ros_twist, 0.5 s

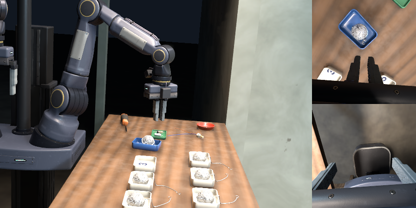R 440 70 253, 0 0 -100, 0 -100 0, 110. L 115 540 127, 0 1 -100, -51 86 1, 14. Camera 1645 575 509, -98 -3 -21, -5 100 7

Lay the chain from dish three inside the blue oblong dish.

right_twist: {linear: {x: 0.000, y: 0.000, z: 0.000}, angular: {x: 0.00, y: 0.00, z: 0.00}}
right_gripper: {position: 0.110}
left_twist: {linear: {x: 0.009, y: 0.006, z: 0.043}, angular: {x: -0.01, y: -0.01, z: 0.00}}
left_gripper: {position: 0.014}
